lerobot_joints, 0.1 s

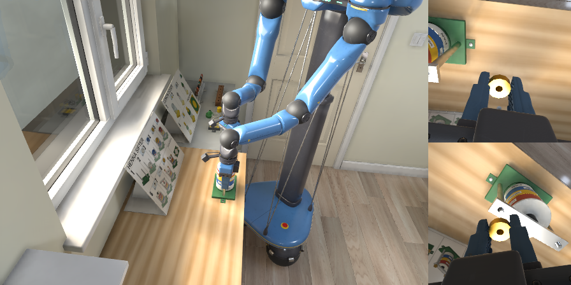R joints -25 10 98 0 -108 -154, 455 -42 222, 0 1 -100, 2 100 1, 26. L joints -10 31 60 0 -91 140, 613 125 193, 1 0 -100, 77 64 1, 27. Torso joints 830. Base. Camera 1231 756 1076, -52 -60 -61, -78 63 4
{"right_j1.pos": -24.6, "right_j2.pos": 10.0, "right_j3.pos": 97.8, "right_j4.pos": 0.4, "right_j5.pos": -107.8, "right_j6.pos": -154.4, "right_grip.pos": 28, "left_j1.pos": -9.9, "left_j2.pos": 31.4, "left_j3.pos": 60.3, "left_j4.pos": -0.3, "left_j5.pos": -91.4, "left_j6.pos": 139.9, "left_grip.pos": 28, "t1.pos": 830.3, "forward.pos": 0.0, "left.pos": 0.0, "turn_left.pos": 0.0}

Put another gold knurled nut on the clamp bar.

{"right_j1.pos": -24.7, "right_j2.pos": 9.9, "right_j3.pos": 97.5, "right_j4.pos": 0.4, "right_j5.pos": -107.4, "right_j6.pos": -154.2, "right_grip.pos": 0, "left_j1.pos": -9.8, "left_j2.pos": 31.4, "left_j3.pos": 60.3, "left_j4.pos": -0.3, "left_j5.pos": -91.4, "left_j6.pos": 139.9, "left_grip.pos": 0, "t1.pos": 830.3, "forward.pos": 0.0, "left.pos": 0.0, "turn_left.pos": 0.0}
